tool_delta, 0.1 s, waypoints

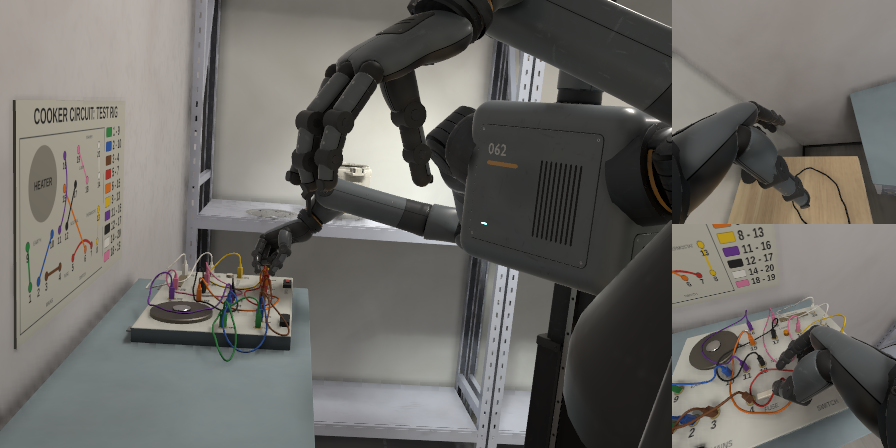R -127 372 1479, -20 78 -60, -85 17 50, 6, tips 16 30 123, 25 63 125, 6 44 75, -13 40 67. L 29 52 562, 0 100 0, 84 0 55, 96, tips 17 13 122, 29 -106 123, 6 -107 125, -18 -107 121. Base. Camera 468, 1 17 99, 100 -8 0

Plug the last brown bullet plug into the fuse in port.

R480508515487502513501t500500500i500500500m500500500r500500500 L500500500 B500500500
